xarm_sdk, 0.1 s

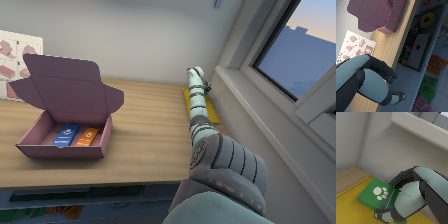R 269 -854 874, 17 -38 -91, -72 -68 15, 49, tips 13 8 104, 18 70 105, 4 70 105. L 560 329 957, 24 6 -97, -28 96 -1, 27, tips 12 -20 105, 18 -60 105, 4 -60 105. Base. Head -59 37. Camera 137 -76 1317, 29 -69 -66, -84 -51 17
right.set_servo_cartesian([268.9, -854.4, 873.6, 170.8, -22.6, -43.1])
right.set_gripper_position(521)
right.move_thumb(13.0, 7.9, 104.4)
right.move_index(17.9, 69.6, 105.2)
right.move_middle(3.7, 70.2, 104.8)
left.set_servo_cartesian([559.6, 328.8, 956.6, -179.5, 14.0, -163.8])
left.set_gripper_position(289)
left.move_thumb(12.5, -19.6, 104.8)
left.move_index(17.9, -59.7, 105.5)
left.move_middle(3.5, -59.6, 105.2)
base.move(0.0, 0.0, 0.0)
head.move(-59.3, 36.6)

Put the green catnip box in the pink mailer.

right.set_servo_cartesian([274.5, -838.0, 879.6, 167.3, -19.7, -33.9])
right.set_gripper_position(364)
right.move_thumb(13.8, 23.5, 102.5)
right.move_index(17.6, 58.8, 104.3)
right.move_middle(3.7, 65.5, 104.2)
left.set_servo_cartesian([559.5, 328.8, 956.8, -179.4, 14.1, -163.8])
left.set_gripper_position(293)
left.move_thumb(12.8, -20.2, 105.0)
left.move_index(17.9, -60.0, 105.4)
left.move_middle(3.8, -60.0, 105.3)
base.move(0.1, 0.0, 0.0)
